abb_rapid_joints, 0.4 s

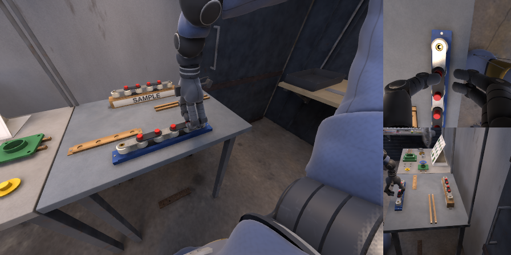R joints 150 43 -121 138 -67 37 0, 488 -205 81, 1 1 -100, -100 -2 -1, 24, tips 0 -25 163, 15 22 160, -15 22 160. Torso joints 408. Base. Camera 130 -42 384, 69 -33 -64, -43 -90 0
MoveAbsJ [150.3,43.4,-121.3,138.3,-67.4,36.9,-0.4], vmax, fine, tool0;
g_MoveTo 23.9;
Set_thumb [0.0,-24.7,163.3];
Set_index [15.2,21.8,160.3];
Set_middle [-15.2,21.6,160.0];
Set_torso [408.0];
Set_base [0.0,0.0,0.0];

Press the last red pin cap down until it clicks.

MoveAbsJ [150.6,43.3,-121.0,137.6,-67.8,38.0,-0.8], vmax, fine, tool0;
g_MoveTo 23.0;
Set_thumb [0.0,-23.6,158.8];
Set_index [15.2,22.2,160.2];
Set_middle [-15.2,21.7,159.9];
Set_base [0.1,0.1,0.0];
